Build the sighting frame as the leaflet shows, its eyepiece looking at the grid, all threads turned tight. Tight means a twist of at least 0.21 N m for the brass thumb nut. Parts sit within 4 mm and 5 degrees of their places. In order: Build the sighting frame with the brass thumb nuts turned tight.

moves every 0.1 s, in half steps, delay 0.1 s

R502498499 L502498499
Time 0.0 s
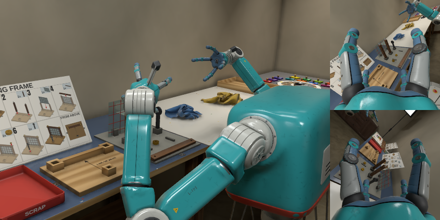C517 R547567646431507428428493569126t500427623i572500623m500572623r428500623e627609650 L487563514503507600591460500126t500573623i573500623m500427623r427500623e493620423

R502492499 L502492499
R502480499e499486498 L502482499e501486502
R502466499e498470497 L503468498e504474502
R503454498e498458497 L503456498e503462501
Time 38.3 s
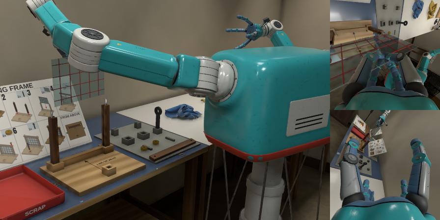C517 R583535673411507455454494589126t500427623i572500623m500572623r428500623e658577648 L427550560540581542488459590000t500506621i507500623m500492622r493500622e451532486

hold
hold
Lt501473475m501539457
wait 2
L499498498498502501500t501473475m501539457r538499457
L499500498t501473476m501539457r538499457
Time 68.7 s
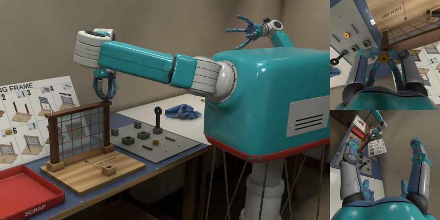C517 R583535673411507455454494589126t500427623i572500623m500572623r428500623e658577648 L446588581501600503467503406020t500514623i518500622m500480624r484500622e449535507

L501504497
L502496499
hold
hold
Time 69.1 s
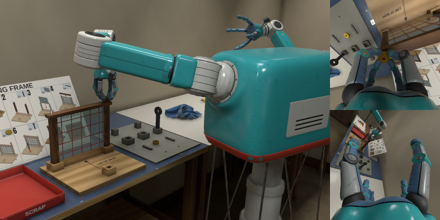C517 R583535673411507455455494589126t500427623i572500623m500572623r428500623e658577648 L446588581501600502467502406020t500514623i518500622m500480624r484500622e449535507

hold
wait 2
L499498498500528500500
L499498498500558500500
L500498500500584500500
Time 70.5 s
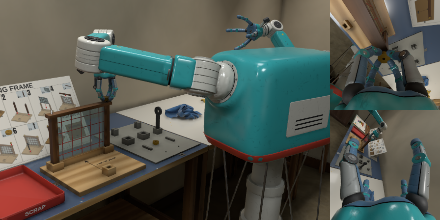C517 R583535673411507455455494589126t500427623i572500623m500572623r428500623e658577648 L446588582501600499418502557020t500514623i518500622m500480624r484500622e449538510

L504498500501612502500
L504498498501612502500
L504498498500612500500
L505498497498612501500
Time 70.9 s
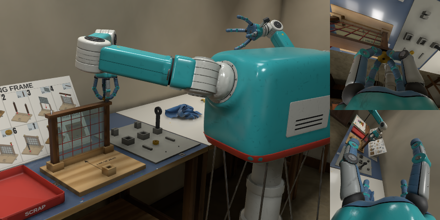C517 R583535673411507455454494589126t500427623i572500623m500572623r428500623e658577648 L446588582499600498488501599020t500514623i518500622m500480624r484500622e449539511

L505498497500612500500
L505498497500612500500
L503498496500612500500
L502498495500612500500
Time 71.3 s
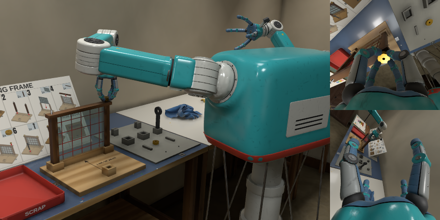C517 R583535673411507455454494589126t500427623i572500623m500572623r428500623e658577648 L447588582498600499566502575020t500514623i518500622m500480624r484500622e448540510

L502498495500612500500e500494491
L502498495500612500500
L500498496500612500500
L500498496500612500500
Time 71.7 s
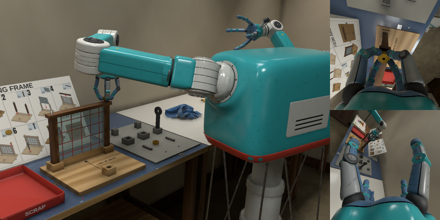C517 R583535673411507455454494589126t500427623i572500623m500572623r428500623e658577648 L447588581497600501599503512020t500514623i518500622m500480624r484500622e448539509

L500498496500612500500
L498498496500612500500
L498498496500612500500
L498498496500612500500
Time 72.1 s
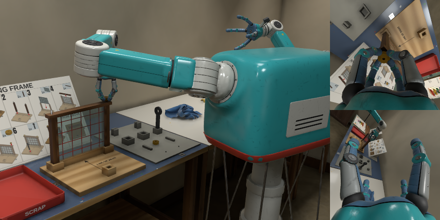C517 R583535673411507455454494589126t500427623i572500623m500572623r428500623e658577648 L447588581498600502575503434020t500514623i518500622m500480624r484500622e448541507

L499498498500604500500
L499498498501566502500
L499496498501524502500
L500496500500504500500
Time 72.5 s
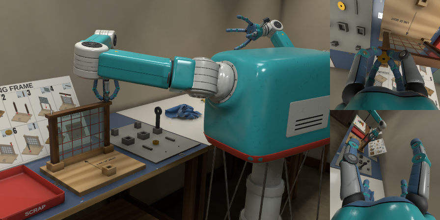C517 R583535673411507455454494589126t500427623i572500623m500572623r428500623e658577648 L447589581499600503525503403020t500514623i518500622m500480624r484500622e448542507

hold
L502498499
Lt500489494i486500493m501519491r514500493
L501498497500496500500t500496498i495500498m500507498r505500498
L501498497500488500500t500501500i501500500m500499500r499500500
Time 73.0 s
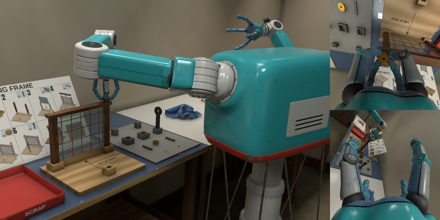C517 R583535673411507455455494589126t500427623i572500623m500572623r428500623e658577648 L447588581499600503524503403021t500514623i518500622m500480624r484500622e448542507

L501498497500472500500t500502500i502500500m500498500r498500500
L500498500500452500500t500503500i503500500m500497500r497500500
L501498502499420498500t500504500i504500500m500496500r496500500e501494502
L501498502499396498500t500507500i505500500m500497499r495500500
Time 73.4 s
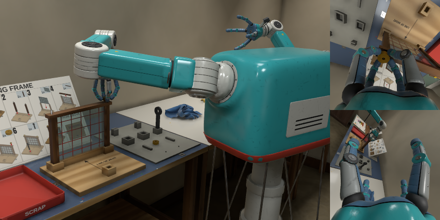C517 R583535673411507455455494589126t500427623i572500623m500572623r428500623e658577648 L446589581499600503551503414027t500517624i521500623m500477625r481500623e448542507

L501498502497386499500t500505499i503500500m500500498r497500500
L501500502497382499500i499500500
L503498501499382498500m500502499
L502498499500382500500m500501500e501494502
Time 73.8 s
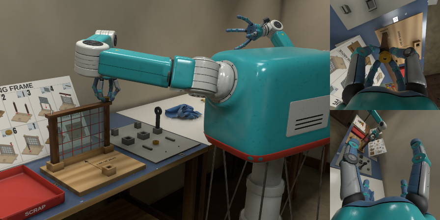C517 R583535673411507455455494589126t500427623i572500623m500572623r428500623e658577648 L447589582499600500598501482033t500523623i524500623m500476623r478500623e448541509

L501496497500384500500
L501496497501382502500
L501498497500382500500
L502498499502382499500
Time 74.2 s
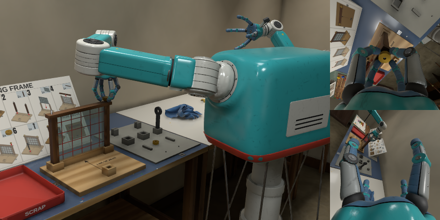C517 R583535673411507455455494589126t500427623i572500623m500572623r428500623e658577648 L447589581499600500577501564032t500523623i522500623m500477623r478500623e448540509

L502498499501382502500e502490499
L501496497500384500500
L502494499500384500500
L500496500501382502500
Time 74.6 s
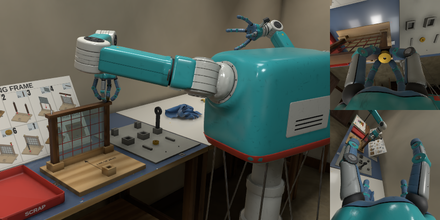C517 R583535673411507455454494589126t500427623i572500623m500572623r428500623e658577648 L447589581499600500500500600032t500523623i522500623m500477623r478500623e448539509

L502498499501382502500
L501498497502382499500
L501498497502382499500
L501498497500382500500
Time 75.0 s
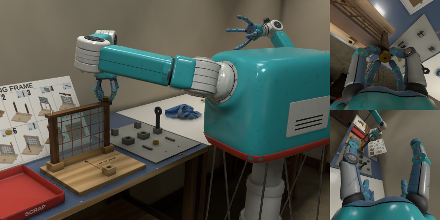C517 R583535673411507455454494589126t500427623i572500623m500572623r428500623e658577648 L447589581499600501423499563032t500523623i522500623m500477623r478500623e449538509

L502496499500382500500e502488504
L502496499500382500500
L501498497500382500500
L501498497500382500500
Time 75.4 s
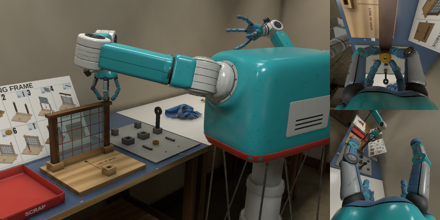C517 R583535673411507455455494589126t500427623i572500623m500572623r428500623e658577648 L447589581499600500402499481032t500523623i522500623m500477623r478500623e449536509

L500498500500382500500
L500496500501388502500
L502496499501414502500
L501496497500446500500
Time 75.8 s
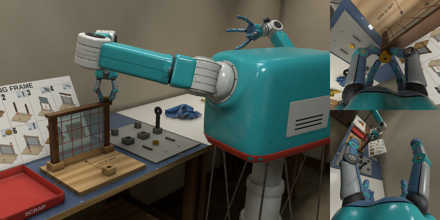C517 R583535673411507455454494589126t500427623i572500623m500572623r428500623e658577648 L447589582499600500449499414032t500523623i522500623m500477623r478500623e449536509

L501498497502474499500
hold
L502498499500500500500
hold
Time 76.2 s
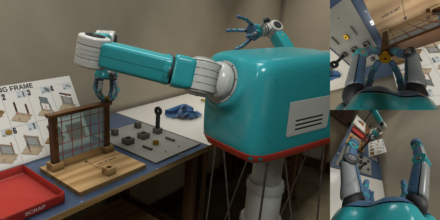C517 R583535673411507455454494589126t500427623i572500623m500572623r428500623e658577648 L447589581499600501464500407032t500523623i522500623m500477623r478500623e449536508

Lt500497501i497500501m500504500r503500501
Lt500496501i496500501m500505500r504500501
L501496497t500495500i496500500m500505500r505500500
L501496497500502500500t500494500i494500500m500505500r506500500
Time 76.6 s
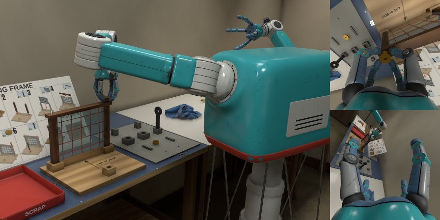C517 R583535673411507455454494589126t500427623i572500623m500572623r428500623e658577648 L447589582499600500464500407026t500520624i520500624m500480623r480500624e449536509

L501496497500508500500t500494500i494500500m500505500r506500500
L502498499500530500500t500498499i498500499m500503499r503500499
L502498499500556500500t500494496i491500495m500510495r510500495
L500498500500582500500t500488493i484500490m500518490r517500490
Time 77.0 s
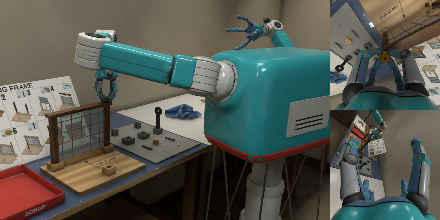C517 R583535673411507455454494589126t500427623i572500623m500572623r428500623e658577648 L447589581499600500450500414023t500518624i518500624m500482624r482500624e449536509

L499498498500602500500t500485492i480500489m500520489r521500488
L501496497500610500500e500498500
L504496498500612500500
L502496499500612500500
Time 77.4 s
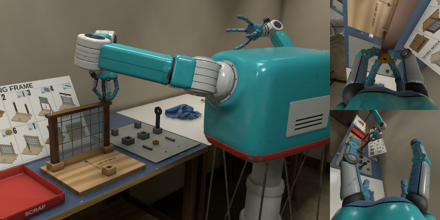C517 R583535673411507455455494589126t500427623i572500623m500572623r428500623e658577648 L447589581499600500404500471020t500517623i517500623m500483623r483500623e449537509

L502496499500612500500
L502496499500612500500
L501496497500612500500
L501496497500612500500
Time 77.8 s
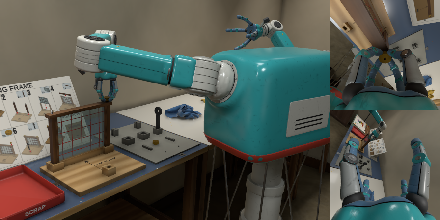C517 R583535673411507455454494589126t500427623i572500623m500572623r428500623e658577648 L447589582500600500414500552020t500517623i517500623m500483623r483500623e449538509

L502496499501612502500
L502496499501612502500
L502496499500612500500e501496502
L501496497498612501500
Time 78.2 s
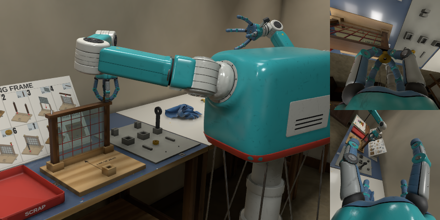C517 R583535673411507455454494589126t500427623i572500623m500572623r428500623e658577648 L447589582499600501481499598020t500517623i517500623m500483623r483500623e448539509

L501496497500612500500
L502496499500612500500
L502496499500612500500
L502496499500612500500
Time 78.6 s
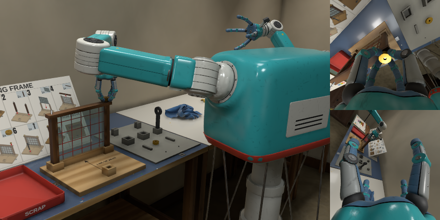C517 R583535673411507455454494589126t500427623i572500623m500572623r428500623e658577648 L447589582499600500569500573020t500517623i517500623m500483623r483500623e448540509

L501496497500612500500
L501496497500612500500
L501496497498612501500
L502496499498612501500
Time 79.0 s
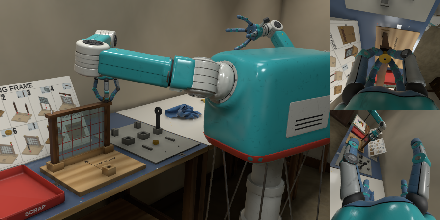C517 R583535673411507455454494589126t500427623i572500623m500572623r428500623e658577648 L447589581499600500600501508020t500517623i517500623m500483623r483500623e448541509

L502496499500612500500e500500500
L501496497500612500500
L501496497500612500500
L502496499500612500500
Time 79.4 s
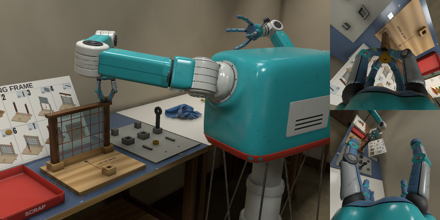C517 R583535673411507455455494589126t500427623i572500623m500572623r428500623e658577648 L447589581499600500573501432020t500517623i517500623m500483623r483500623e448541509

L502496499500604500500
L502496499500566500500
hold
L502496499500504500500
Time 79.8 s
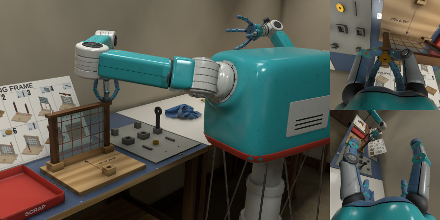C517 R583535673411507455454494589126t500427623i572500623m500572623r428500623e658577648 L447589582499600501521501402020t500517623i517500623m500483623r483500623e448542509

hold
Lt500490495i486500493m500515492r515500492
L501496497500496500500t500496499i495500498m500505498r505500498
L501496497500488500500t500501500i501500500m500499500r499500500
L501496497500472500500t500502500i502500500m500498500r498500500
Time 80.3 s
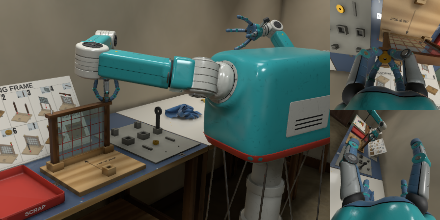C517 R583535673411507455454494589126t500427623i572500623m500572623r428500623e658577648 L447589582499600501522501402021t500517623i517500623m500483623r482500623e448542509

L502496499500452500500t500503500i503500500m500497500r497500500
L502498499500420500500t500503500i503500500m500497500r497500500e501492502
L501498497500396500500
L499496498500384500500
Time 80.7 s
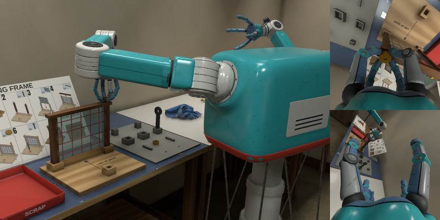C517 R583535673411507455454494589126t500427623i572500623m500572623r428500623e658577648 L447589582499600500556501417028t500521624i520500623m500479623r479500624e448542509

L499496498500382500500
L501496497501382502500t500501500i501500500m500499500
L501498497501382502500
L502498499500382500500
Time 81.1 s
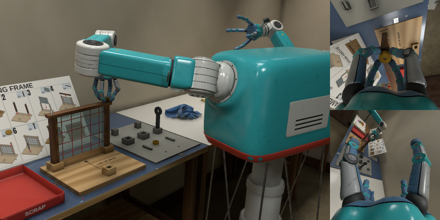C517 R583535673411507455455494589126t500427623i572500623m500572623r428500623e658577648 L447589581499600500599501490030t500522624i522500623m500478624r478500624e448541509

L502496499500382500500e502488504
L500496500501382502500
L501496497503380501500
L501498497502382499500
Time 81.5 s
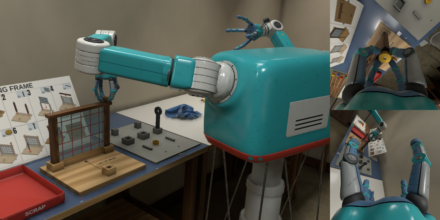C517 R583535673411507455454494589126t500427623i572500623m500572623r428500623e658577648 L447589582499600500563501578032t500523624i522500623m500477624r478500624e448539509

L501498497500382500500
L502498499500382500500
L502498499500382500500
L501496497501382502500
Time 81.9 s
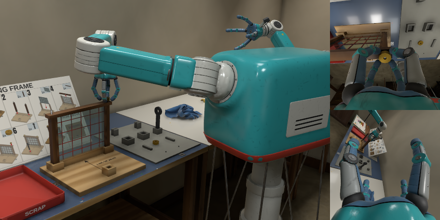C517 R583535673411507455454494589126t500427623i572500623m500572623r428500623e658577648 L447589582499600500490500600032t500523624i522500623m500477624r478500624e448539509

L501496497501382502500
L502498499500382500500e502490499
L502498499500382500500
L500496500500380500500
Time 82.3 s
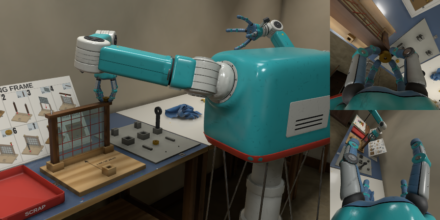C517 R583535673411507455454494589126t500427623i572500623m500572623r428500623e658577648 L447589581499600500417499556032t500523624i522500623m500477624r478500624e449538509

L501496497500382500500
L502496499501382502500
L502498499501382502500
L502498499500382500500
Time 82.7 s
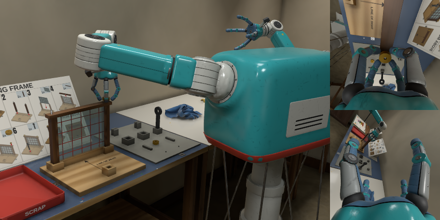C517 R583535673411507455454494589126t500427623i572500623m500572623r428500623e658577648 L447589582499600500408499460032t500523624i522500623m500477624r478500624e449537509

L501498497500388500500
L501498497500414500500
L501496497500446500500
L500496500500474500500
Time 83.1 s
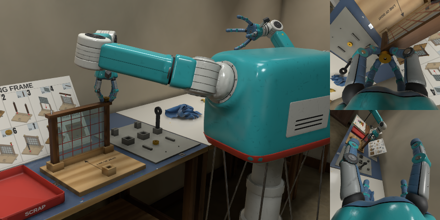C517 R583535673411507455455494589126t500427623i572500623m500572623r428500623e658577648 L447589581499600500457499410032t500523624i522500623m500477624r478500624e449536509

hold
hold
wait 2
Lt500494500i495500500m500506500r506500500
hold
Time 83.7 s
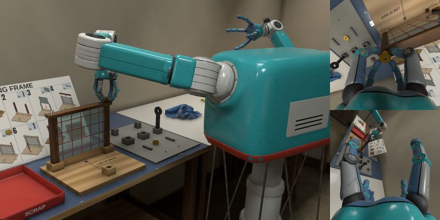C517 R583535673411507455455494589126t500427623i572500623m500572623r428500623e658577648 L447589582499600499463499407032t500523624i522500623m500477624r478500624e449536509

L501498497t500494500i495500500m500506500r506500500
L501498497502506499500t500498499i494500499m500502499r504500499
L501498497502530499500t500495498i494500498m500507497r507500497e501492497
L501498497500556500500t500490495i487500494m500514493r515500493
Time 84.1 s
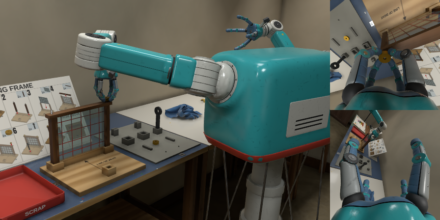C517 R583535673411507455454494589126t500427623i572500623m500572623r428500623e658577648 L447589582500600500461500408023t500518624i519500624m500481624r482500624e449536509

L502496499500582500500t500485492i481500489m500521489r521500488
L502496499500602500500i480500489m500521489r521500488
L502496499500610500500
L502496499500612500500
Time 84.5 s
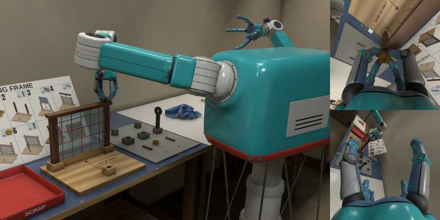C517 R583535673411507455455494589126t500427623i572500623m500572623r428500623e658577648 L446589581500600500417500444020t500516623i517500623m500483623r483500623e449536509

L502496499500612500500
L501496497500612500500
L501496497500612500500
L502496499500612500500
